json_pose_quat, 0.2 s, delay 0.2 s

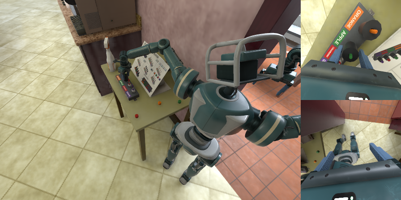R 279 -139 360, -1 0 -100, 0 -100 0, 110. L 8 738 90, -1 8 -100, 99 12 0, 50. Base. Camera -536 -18 907, 47 41 -78, 66 -75 1
{"right": {"position": [0.279, -0.139, 0.360], "rotation": [0.002, -1.000, 0.000, 0.006], "gripper": 0.110}, "left": {"position": [0.008, 0.738, 0.090], "rotation": [0.030, -0.663, -0.747, -0.026], "gripper": 0.050}, "base": [0.000, 0.000, 0.000]}

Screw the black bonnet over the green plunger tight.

{"left": {"position": [0.007, 0.737, 0.091], "rotation": [0.000, -0.664, -0.748, 0.001]}}
